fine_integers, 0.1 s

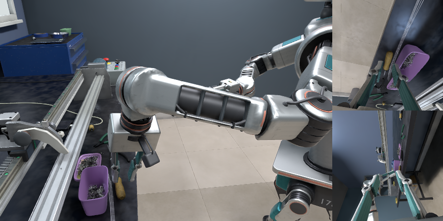R 500 345 109, 37 93 1, 13 -5 -99, 46. L 512 807 74, 36 -13 -92, 67 73 16, 27. Camera 149 1218 468, 46 -80 -39, -87 -50 -2
50003,34524,10886,-15686,1864,-4022,4596,51162,80694,7352,10317,25414,170,2680

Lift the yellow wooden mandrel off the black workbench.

49991,34540,10903,-15704,1863,-4020,4596,51583,81164,4052,10206,25459,194,2677
